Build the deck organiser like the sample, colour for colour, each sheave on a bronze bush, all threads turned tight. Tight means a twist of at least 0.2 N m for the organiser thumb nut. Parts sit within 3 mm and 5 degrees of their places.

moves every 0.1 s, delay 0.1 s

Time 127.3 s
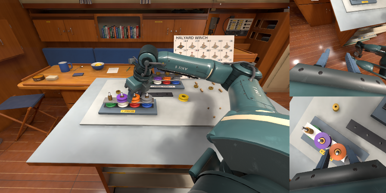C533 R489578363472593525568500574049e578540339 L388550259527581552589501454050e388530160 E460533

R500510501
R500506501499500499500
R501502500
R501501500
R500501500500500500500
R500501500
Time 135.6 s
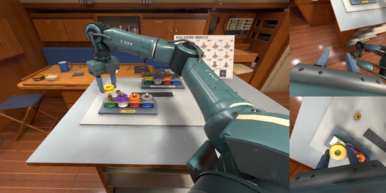C533 R462566362501600499567500574048e533527344 L388550259527581552589501454050e388530159 E460533

R500509500500501500500
R500514501
R500516501
R500515500
R500511500
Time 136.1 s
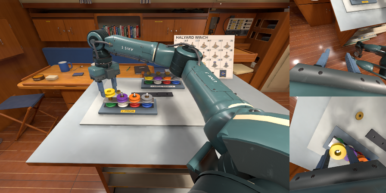C533 R462572363501600499568500573048e534529345 L388550259527581552589501454050e388530159 E460533

R500512500
R500513500
R500510500
R500505500
R500502500
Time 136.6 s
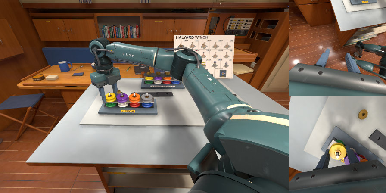C533 R462578363500600499568500573048e535532345 L388550259527581552589501454050e388530159 E460533

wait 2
R500500500500500500513
R500497500
R501484500500499500500
R504471502500498500500
R514467507501494500496
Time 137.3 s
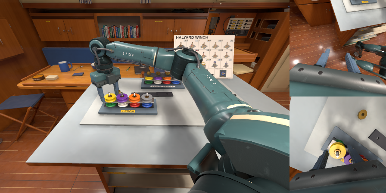C533 R463575363501600499568500574061e535531345 L388550259527581552589501454050e388530159 E460533

R525471513500489500500
R533483518500485500500
R537495520500484500500
R538505521500483500500
R538510521500483500500
